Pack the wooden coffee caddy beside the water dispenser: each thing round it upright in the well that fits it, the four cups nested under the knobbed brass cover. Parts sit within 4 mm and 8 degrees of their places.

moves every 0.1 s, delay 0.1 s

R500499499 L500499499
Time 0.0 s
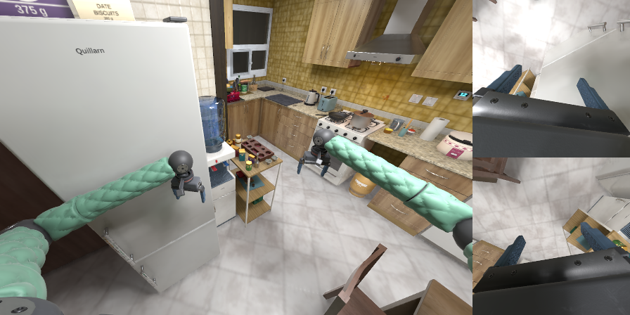C537 R596644404500600500401500516110e660602296 L446646366500600500401500516110e338619306 E509537

B501495502
B503484506
L502498499 B505472511
B505467513
R505500498 B505469512
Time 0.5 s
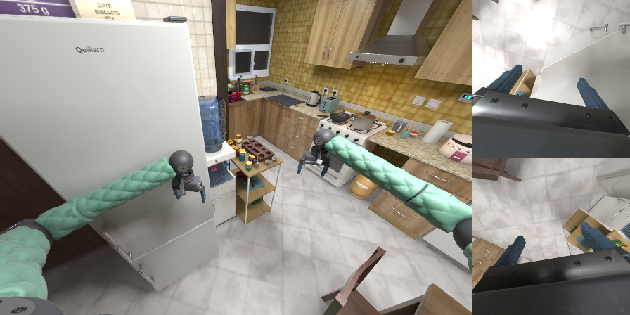C537 R598644405500600500401501516110e661602295 L448647366500600500401500516110e340619308 E509537

B503482506
hold
hold
hold
hold
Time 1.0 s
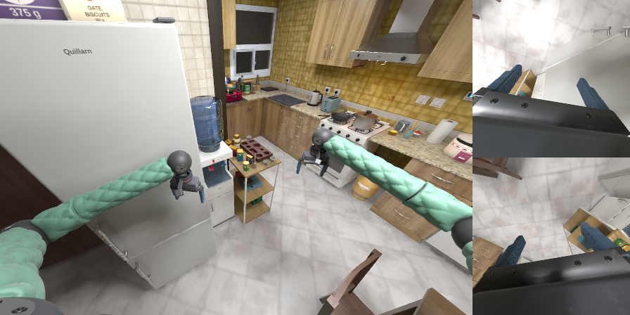C537 R594644404500600500401500516110e659602296 L445646366500600500401500516110e336619306 E509537

hold
hold
hold
hold
hold
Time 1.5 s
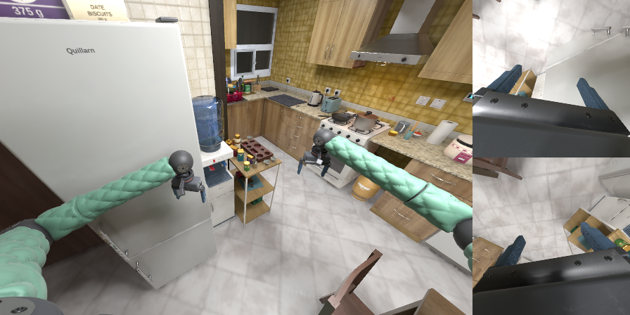C537 R596644404500600500401500516110e660602296 L446646366500600500401500516110e338619307 E509537

hold
hold
hold
hold
hold
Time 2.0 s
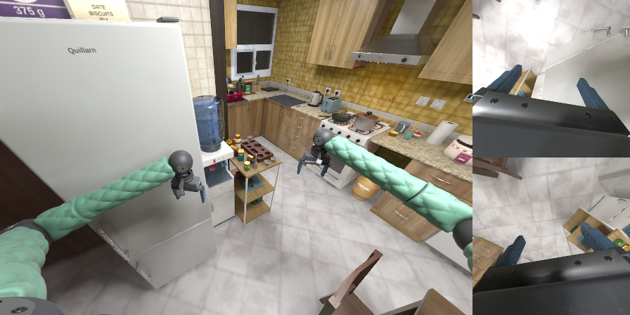C537 R596644404500600500401500516110e661602296 L446646366500600500401500516110e339619306 E509537

hold
hold
hold
L505499500501500498500
L510500501502500495500
L518505498500500492500
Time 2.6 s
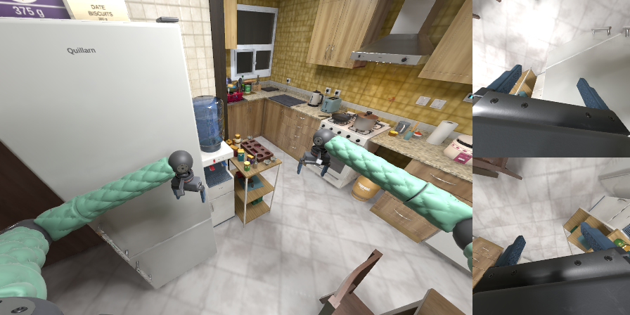C537 R596644404500600500401500516110e660602296 L447646366501600500401501516110e339619306 E509537

L525512491498499490500
L528522479494498490500
L529528470490498491500
L529529464488498492500
L528528462487497492500
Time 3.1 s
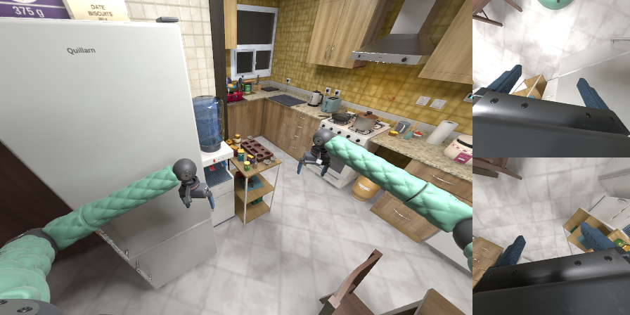C537 R596644404500600500401500516110e660602296 L459655359517598493402518513110e342628303 E509537

L529527460487497492500
L531526460486497491500
L532522461486497491500
L532520460486496491500
L533517461486496490500
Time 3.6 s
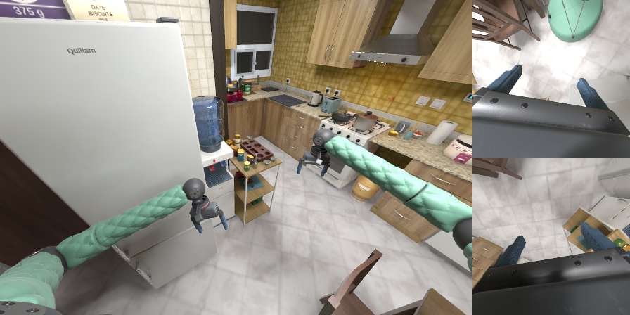C536 R596644405500600500401500516110e660602296 L474669340532590471406534502110e349642295 E509537

L534515462485495489500
L534512465486495489500
L534509467486495489500
L534506471486495489500
L533504474486495489500
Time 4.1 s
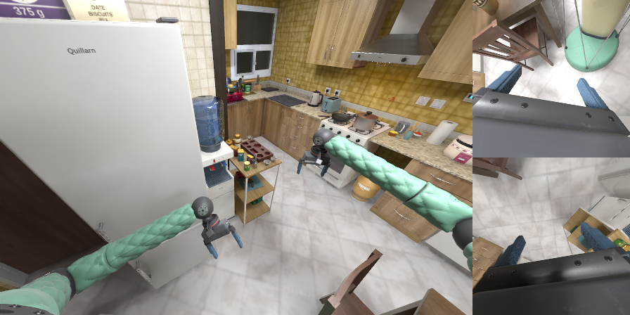C536 R596644405500600500401500516110e660602296 L492677321550573453414549484110e356655283 E509537

L533502477487494488500
L532500481487494488500e524525476
L530498485488494488500
L529497488488494487500
L526496492489493487500
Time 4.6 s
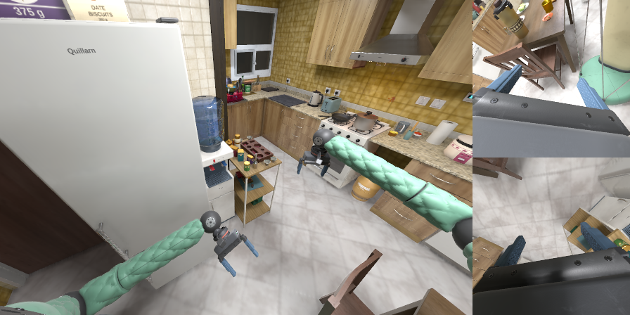C536 R596644405500600500401500516110e660602296 L509678310568548444428559462110e367667271 E509537

L524496497490493486500
L521495500491493486500
L519495503491493485500
L515495506491492485500
L512496508492491485500
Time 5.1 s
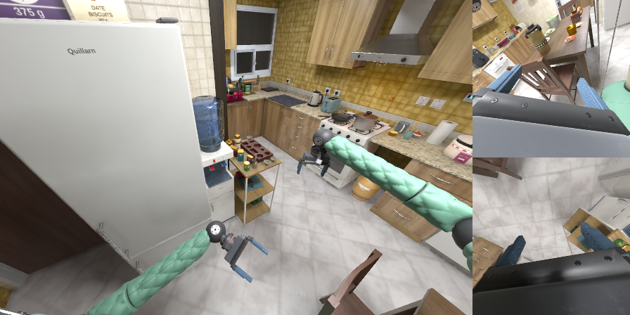C536 R596644405500600500401500516110e660602297 L521676309583519447449565444110e378675259 E509537

L508496510494491485500
L505497511495491484500
L499499513495491485500
L496501513496490485500
L492503512497490485500
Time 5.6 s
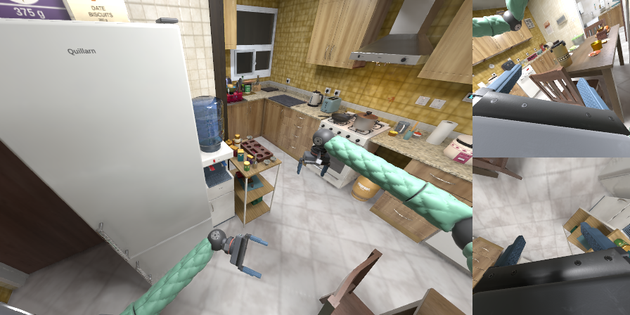C536 R596644405500600500401500516110e659602297 L525675315591489460478568430110e389682245 E509537

L488505511498490485500
L484508510498489485500
L481509508498488485500
L478512506499487486500
L475513503500486487500
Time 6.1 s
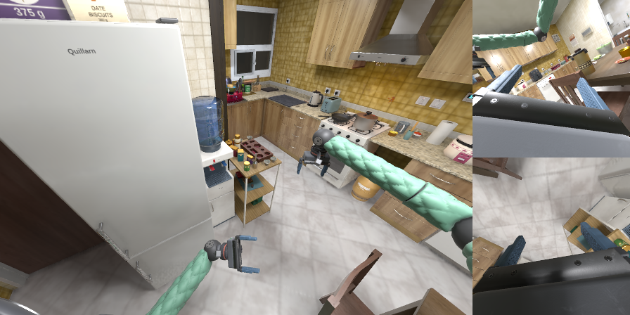C536 R596644405500600500401500516110e659602297 L519679321591463479510566426110e399685228 E509537

L473515499501486487500
L471517496501486488500
L469519494501485489500
L468520490502485489500
L468521486502485490500
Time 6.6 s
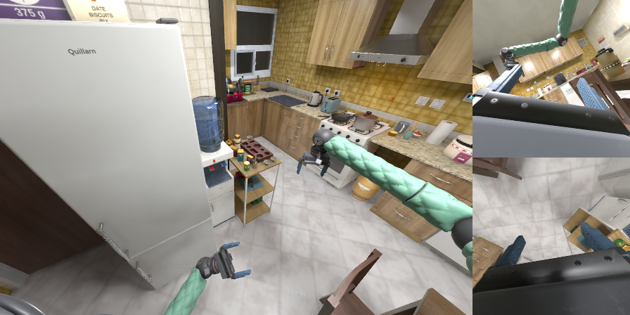C536 R596644405500600500401500516110e659602297 L505688322583444501542561433110e410684210 E509537

L468522482502484491500
L468522477503484492500
L468522473503483492500
L468522471503483493500
L470520472502484494500
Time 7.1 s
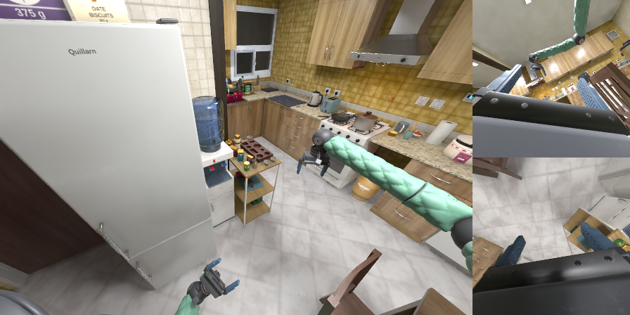C536 R596644406500600500401500516110e659602298 L490699313572433519566556450110e420680192 E509537

L476516476502487496500
L484509484501492497500
L491504492501496498500
hold
L500499499500500500500
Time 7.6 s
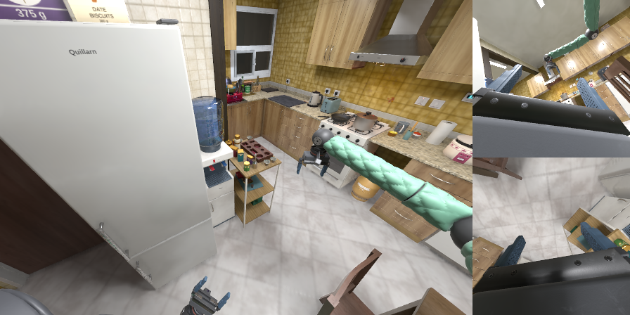C536 R596644406500600500401500516110e659602298 L477707302560427532580551468110e427676182 E509537

hold
hold
L499498500 B502500499
B506501497
L499499500 B510502495
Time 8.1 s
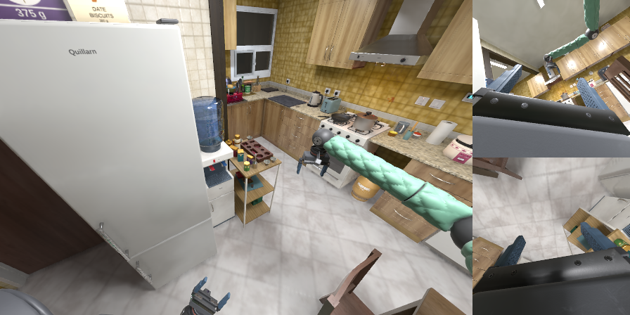C536 R596644406500600500401500516110e659602298 L478707302560427532580552468110e427676182 E509537

B514503493
B518504492
B523505490
B526505488
B530506486
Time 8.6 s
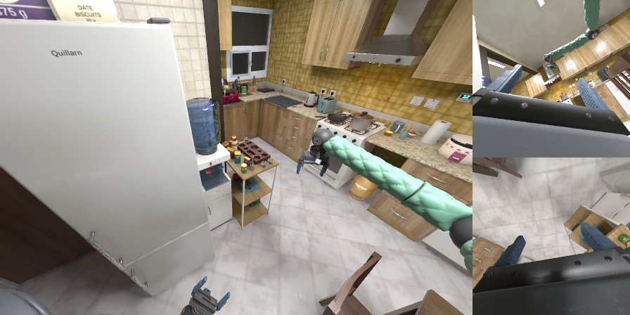C536 R596644406500600500401500516110e659602299 L478707303560427532580552468110e427676183 E509537

B533507485
B536507483
B539508481
B542508481
B544509480
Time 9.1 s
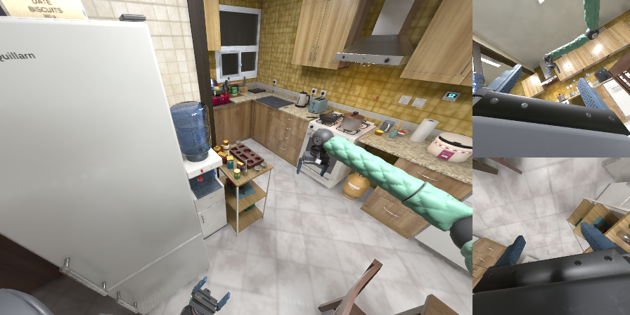C536 R596644406500600500401500516110e659602299 L478707302560427532580552468110e427676183 E509537

B546509479
B546509479
B548509478
B549510477
B549510477
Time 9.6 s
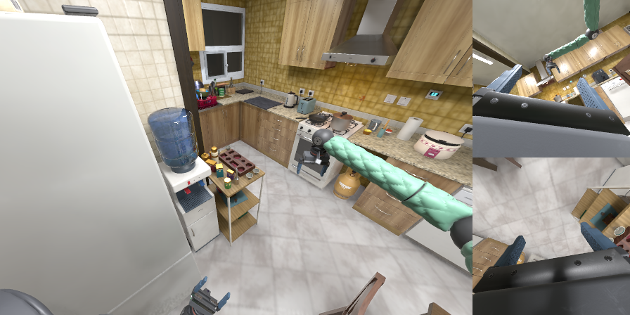C536 R596644406500600500401500516110e659602298 L478707302560427532580552468110e427676182 E509537

B550510477
B550509477
B548509478
B548509478
B545509479
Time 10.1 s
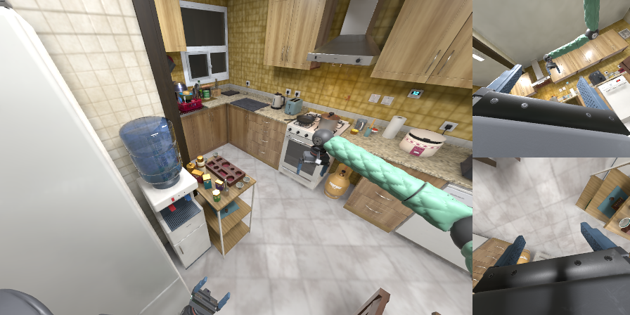C536 R596644406500600500401500516110e659602298 L478707302560427532580552468110e427676182 E509537

B543509480
B541508481
B540508482
B537507483
B533507485
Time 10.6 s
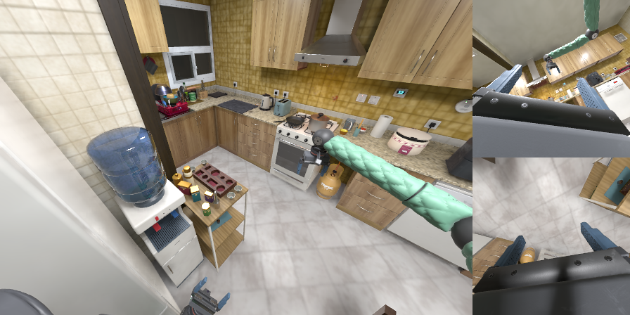C536 R596644406500600500401500516110e660602299 L478707302560427532580552468110e427676184 E509537

B529506487
B526505488
B522504489
B518504491
B514503494
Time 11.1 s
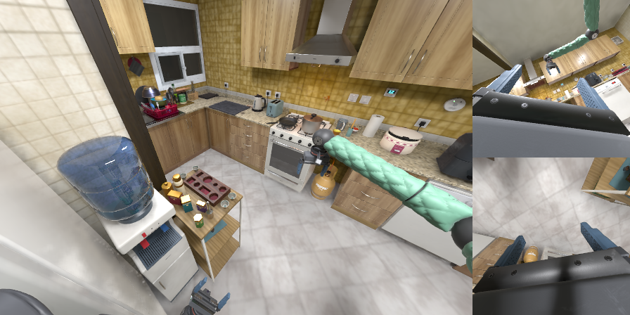C536 R596644405500600500401500516110e659602297 L478707301560427532580552468110e427676181 E509537

B510502496
B505501497
B503500501
B505498508
B511496519
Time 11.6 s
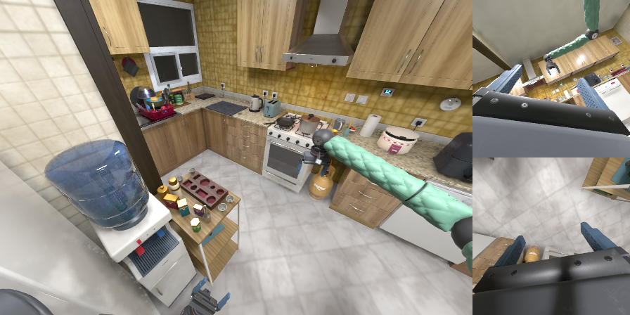C536 R596644405500600500401500516110e659602297 L478707302560427532580552468110e427676181 E509537

B518494529
B525491540
B530490548
B535488557
B539487564
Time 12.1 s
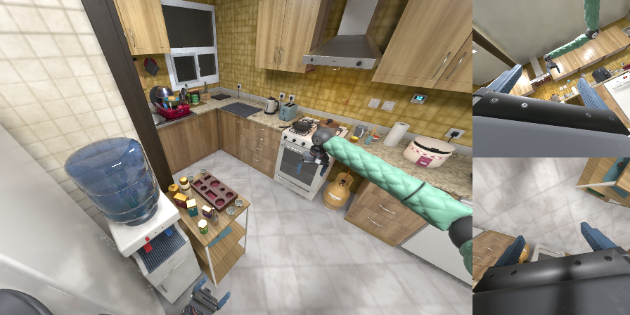C536 R596645407500600500401500516110e658602299 L478707303560427532580552468110e427677183 E509537

B542486568
B545486573
B547486576
B548485577
B546485574
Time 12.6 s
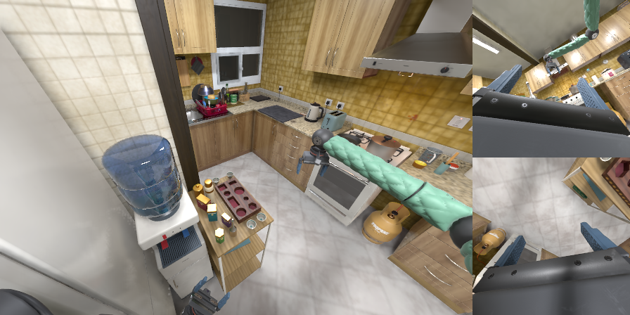C536 R595644407500600500401500516110e658602299 L477707303560427532580552468110e427676183 E509537

B545486573
B542487567
B539488562
B534489556
B528491547
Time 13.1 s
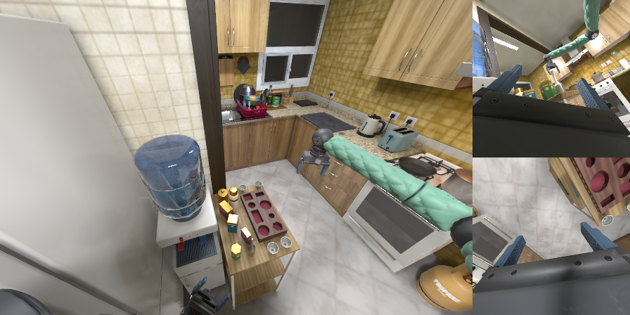C536 R595644405500600500401500516110e658602298 L477707302560427532580552468110e426676181 E509537

B523492538
B518494528
B510496516
hold
hold
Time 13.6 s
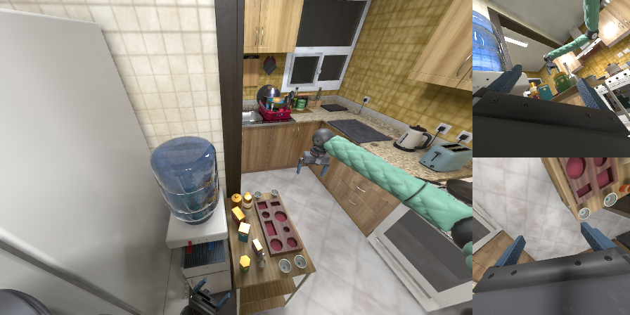C536 R595644405500600499401500516110e659602296 L477707301560427532580552468110e427676180 E509537

hold
hold
hold
hold
hold
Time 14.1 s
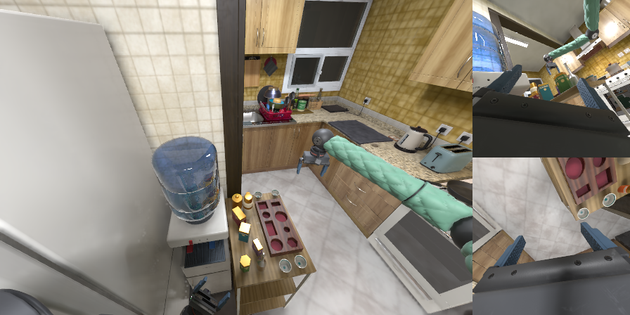C536 R596644406500600500401500516110e659602299 L478707302560427532580552468110e427676183 E509537

hold
hold
hold
hold
E491512
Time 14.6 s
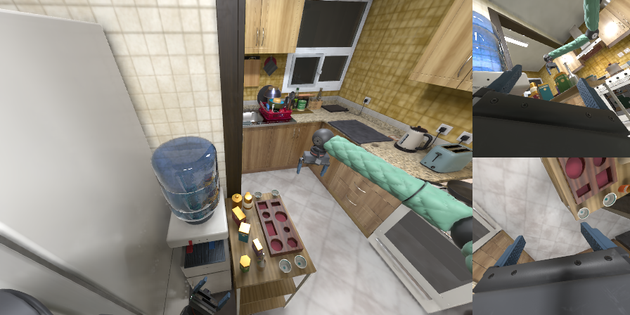C536 R596644406500600500401500516110e659602298 L478707302560427532580552468110e427676182 E509537

E473535
E454560
E446570
E457557
hold
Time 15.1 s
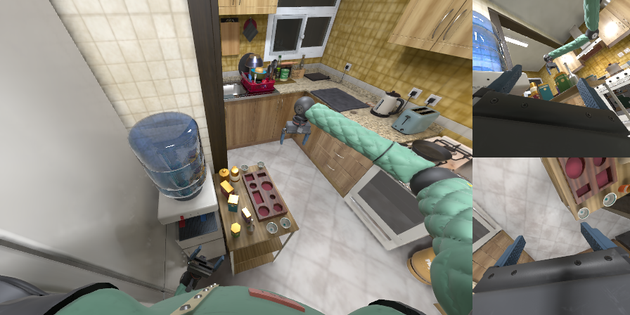C547 R569640420500600500400500502110e647598322 L467703301555427540583552480110e434673175 E501547

hold
hold
hold
hold
hold
R498498495500498500500
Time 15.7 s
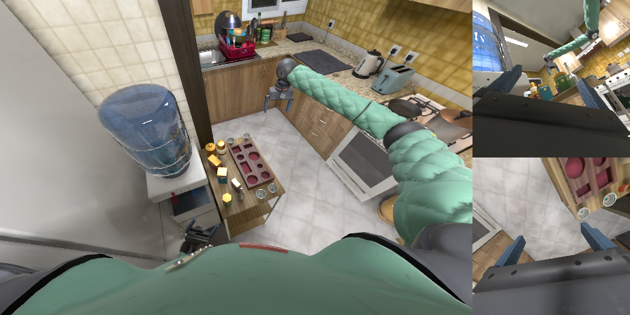C554 R552638428500600500400500493110e639596337 L461701299551427545585552487110e440670171 E496554

R496498490500496500500
R494498482500492500500
R491498475500489500500
R488498467500485500500
R487498462500483500500
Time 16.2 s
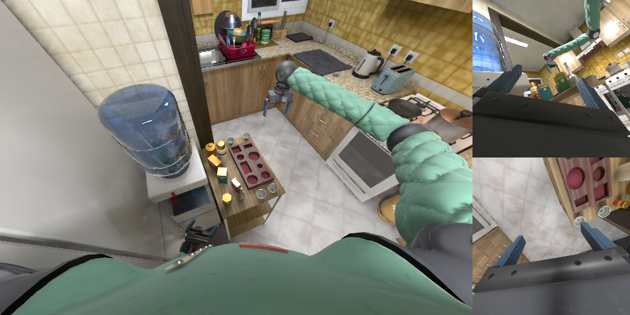C554 R550638420500600500402500480110e641596335 L461701299551427545585552487110e440670171 E496554

R487497461500482500500
R486497461500482500500
R486498460500482500500
R486498460500482500500e507498494
R487498461499482500500
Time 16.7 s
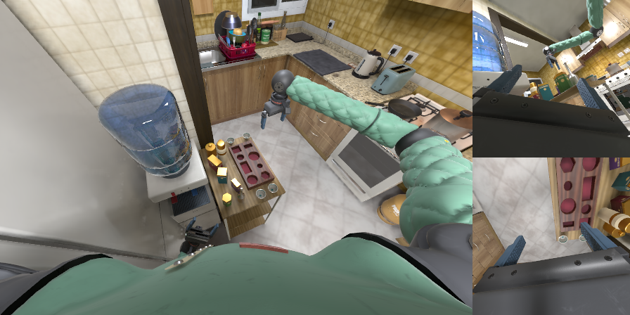C554 R543638400500600501413500450110e646597330 L461701299551427545585552487110e440670171 E496554

R486498461499482500500
R486498460500482500500
R486498461500482500500
R488498465500484500500
R490498471499487500500
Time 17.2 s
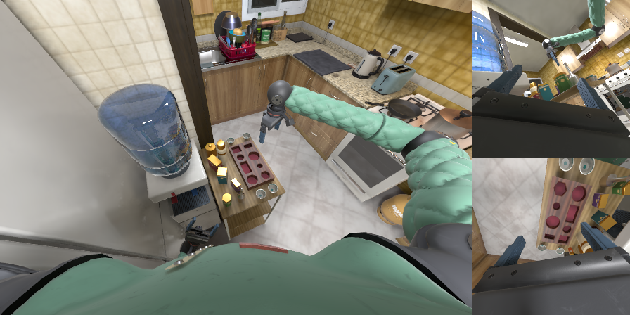C554 R536637380500600500434500425110e649597328 L461701300551427545585552487110e440670171 E496554

R493498479499491500500
R495498486500494500500
R497499493500497500500
hold
hold
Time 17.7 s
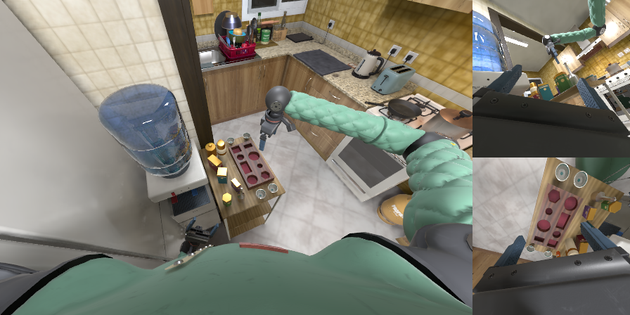C554 R534637373500600500444500417110e649597327 L461701300551427545585552487110e440671171 E496554

hold
R499498499
hold
R498497498
R498497498
hold
R499498499
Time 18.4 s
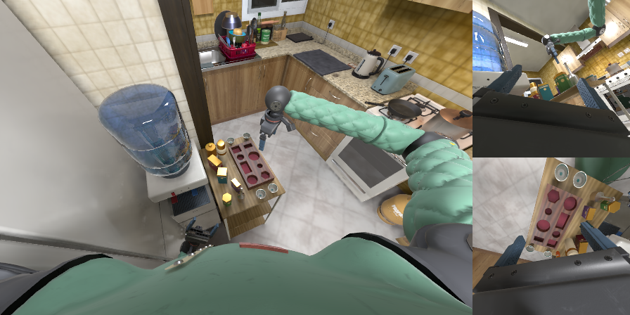C554 R534637373500600500444500417110e649597327 L461701300551427545585552487110e440670171 E496554

hold
R499498499500500500460
R498503496
R498509491
R498520483
R498530476
R497538471
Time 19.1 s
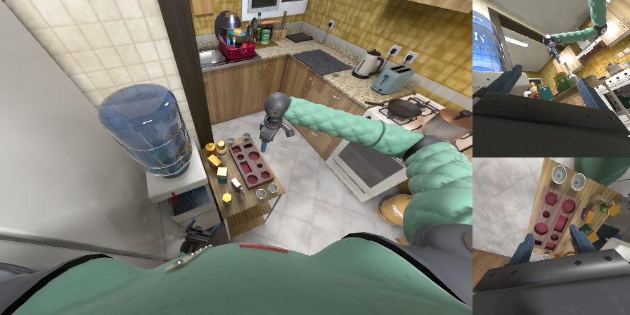C554 R533643368500600500444500417070e650599325 L461701300551427545585552487110e440670171 E496554

R496541468e504516485
R496542468e503516485
R496541468e503517485
R496542468e502518484
R497542468
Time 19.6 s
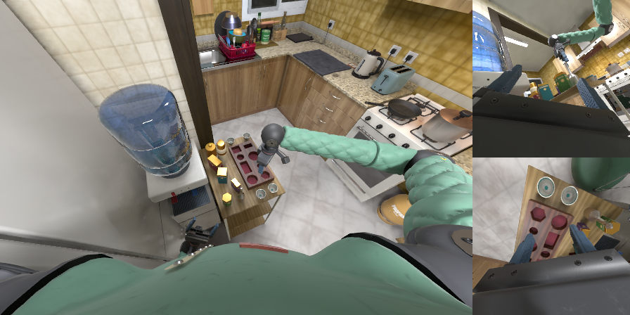C554 R532665352500600500444500417070e651608318 L461701300551427545585552487110e440670172 E496554

R497541469
R497542468
R497538471
R497533476
R498525484
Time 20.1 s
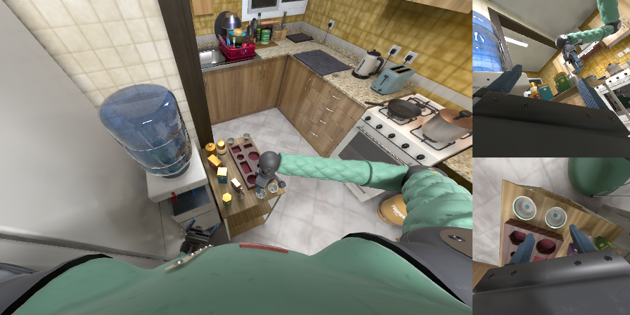C554 R530686337500600500444500417070e651618309 L461701300551427545585552487110e440671172 E496554

R498514492
R499505497
hold
hold
hold
R499503499
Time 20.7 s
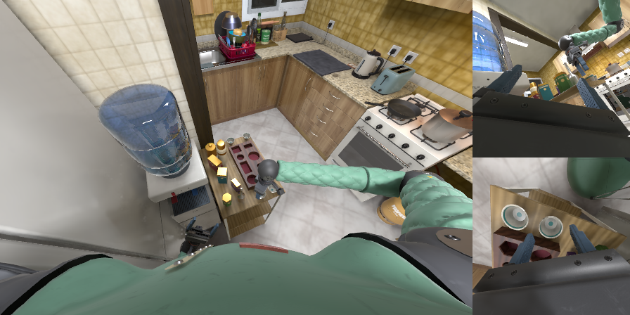C554 R530692334500600500444500417070e651621306 L461701300551427545585552487110e440671172 E496554

R499508499
R499514499
R499518499
R499515499
R499509499501500500500
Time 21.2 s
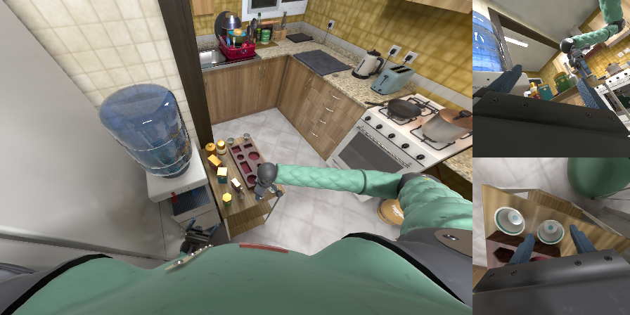C554 R530699334500600500444499417070e650623305 L461701300551427545585552487110e440671172 E496554

hold
hold
hold
R499499499500500500460
R499499499500500500460
R499499499500500500460
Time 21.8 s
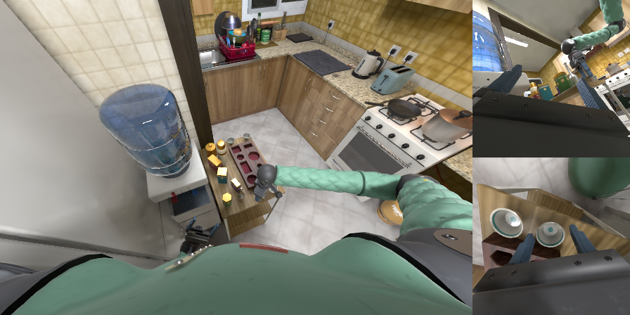C554 R530701334500600500444500417068e650624305 L461701300551427545585552487110e440671172 E496554

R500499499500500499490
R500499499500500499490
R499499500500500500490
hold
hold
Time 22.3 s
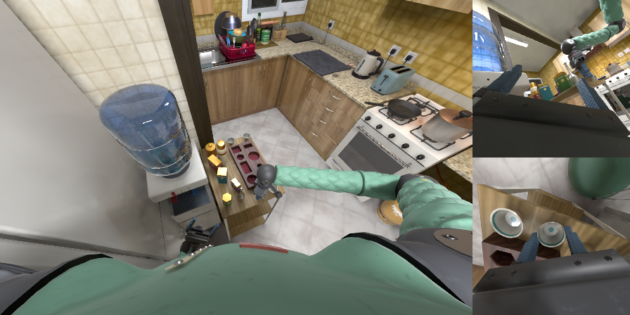C554 R530701334500600500444500417051e650624305 L461701300551427545585552487110e440671172 E496554

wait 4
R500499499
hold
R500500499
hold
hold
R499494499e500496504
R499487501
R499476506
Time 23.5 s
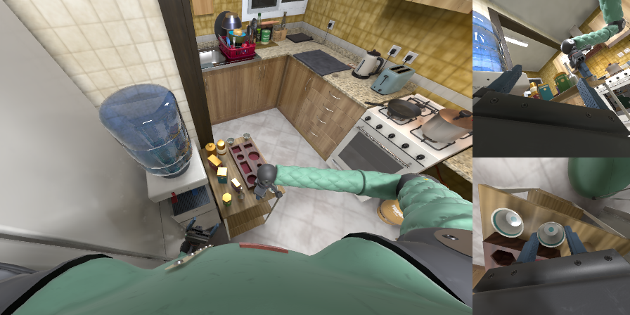C554 R530700335500600500444500417051e650624305 L461701300551427545585552487110e440671172 E496554

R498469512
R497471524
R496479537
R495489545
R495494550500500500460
